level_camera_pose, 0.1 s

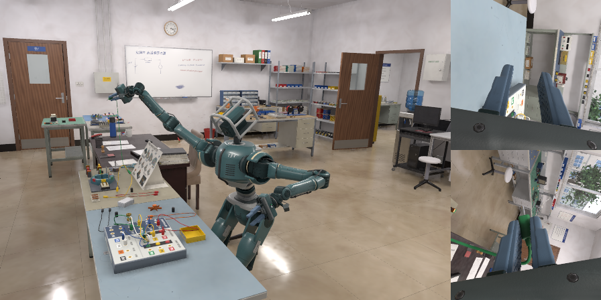R -707 187 2122, -90 31 32, -40 -86 -31, 12. L 125 613 1313, -70 36 -62, -43 -90 -3, 30. Base. Camera 846, 1 23 97, 100 -2 0
R323547780410531532460414469012 L531653578430536438457410497030 B500500500

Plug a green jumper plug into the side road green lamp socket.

R323547780410531532460414469000
